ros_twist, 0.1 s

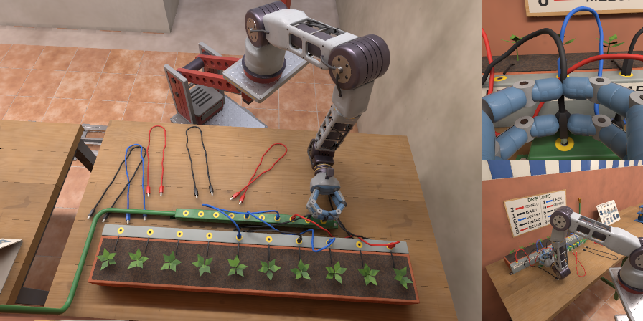R 819 -322 81, 64 -77 0, -77 -64 -1, 0, tips 18 -7 130, 18 7 131, -18 11 130, -18 -11 130. Base. Camera 810 -717 939, -33 36 -87, 72 69 1

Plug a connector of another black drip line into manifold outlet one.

twist: {linear: {x: -0.001, y: 0.000, z: -0.020}, angular: {x: 0.00, y: 0.00, z: 0.00}}
gripper: {position: 0.000}
thumb: {thumb_x: 0.000, thumb_y: 0.000, thumb_z: 0.000}
index: {index_x: 0.000, index_y: 0.000, index_z: 0.000}
middle: {middle_x: 0.000, middle_y: 0.000, middle_z: 0.000}
ring: {ring_x: 0.000, ring_y: 0.000, ring_z: 0.000}
cmd_vel: {linear: {x: 0.000, y: 0.000}, angular: {z: 0.00}}
